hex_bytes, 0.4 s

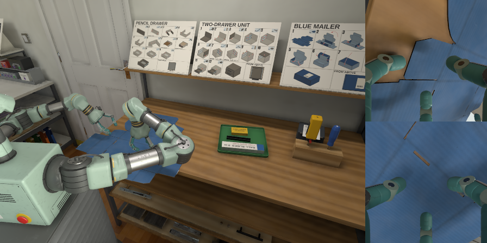R -220 674 844, 5 99 11, -19 12 -97, 60, tips 0 -38 147, 34 20 147, -32 19 146. L -460 702 1055, 58 81 1, 68 -49 54, 60, tips 0 38 146, 33 -19 147, -33 -19 146. Base. Camera 738, -2 53 84, 100 4 0

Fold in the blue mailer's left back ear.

5F78F19AC76D7F497892E8008008008008008008008008008037FC800800800800933800800800800800800800800800800800800
